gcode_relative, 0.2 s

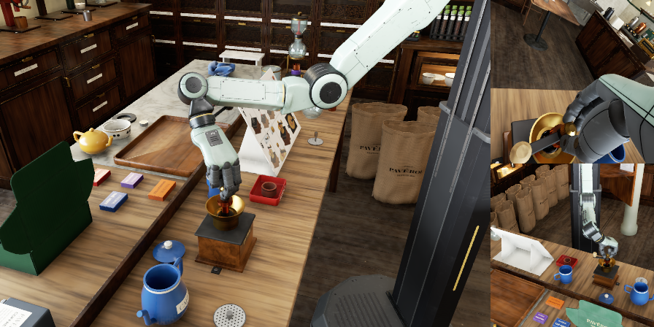R 640 122 218, 0 0 -100, -38 92 0, 17, tips 19 38 148, 31 74 150, 8 73 149, -13 49 75. Base. Camera 697 994 817, -11 -85 -52, -99 13 0

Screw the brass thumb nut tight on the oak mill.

G91 G1 X0.4 Y-0.2 Z-0.1 A0.0 B0.0 C-18.4 S1.5
M100 (ring) 0.0 0.5 -1.7
